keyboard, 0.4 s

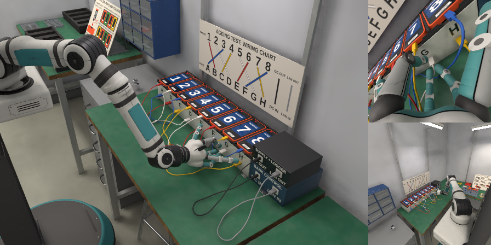R 116 803 984, 80 30 52, -29 95 -10, 22, tips 0 -19 146, 113 -36 129, 11 15 146, -11 16 147, -112 -37 129. Base. Camera 861, -1 57 82, 100 1 0

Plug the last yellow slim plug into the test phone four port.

> d9 w5
